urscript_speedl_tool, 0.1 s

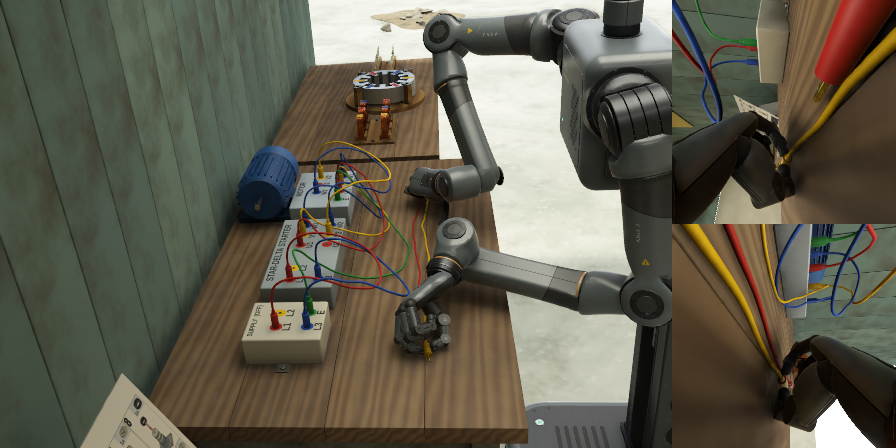R 152 807 1628, 27 64 72, -83 -22 51, 7, tips 17 32 107, 26 66 109, 6 44 74, -13 40 67. L 79 806 1024, 12 64 -76, 92 20 32, 3, tips 17 -31 108, 25 -57 110, 6 -44 75, -13 -40 67. Base. Camera 814, -5 47 88, 100 10 0

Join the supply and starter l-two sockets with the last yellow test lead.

speedl(in_tool([0.004, -0.004, 0.010, 0.00, 0.00, 0.00]), a=5) # right
rq_move(240) # right
set_thumb([-0.001, 0.024, 0.005]) # right
set_index([0.000, -0.010, 0.000]) # right
set_middle([0.000, 0.000, 0.000]) # right
set_ring([0.000, 0.000, 0.000]) # right
speedl(in_tool([0.003, 0.002, 0.002, 0.00, 0.00, 0.00]), a=5) # left
rq_move(254) # left
set_thumb([0.009, 0.003, -0.012]) # left
set_index([0.008, -0.005, -0.017]) # left
set_middle([0.000, 0.001, -0.011]) # left
set_ring([0.000, 0.000, 0.000]) # left
set_base([0.000, 0.000, 0.00])
